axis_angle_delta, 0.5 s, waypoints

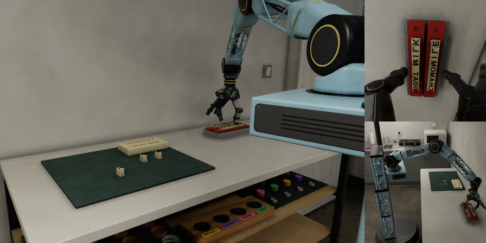R 709 -546 83, 0 0 -100, 98 -18 0, 81, tips 0 -54 176, 30 125 156, 0 51 179, -30 125 157. Base. Camera -106 765 395, 64 -74 -21, -75 -66 2

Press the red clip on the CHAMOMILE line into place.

position: -0.3 0.0 0.3; rotation: 0.17 0.99 -0.01 5.5; gripper: 8.2; thumb: 0.0 0.0 0.0; index: 0.0 0.0 0.0; middle: 0.0 0.1 0.0; ring: 0.0 0.0 0.0
base: 0.0 0.0 0.0
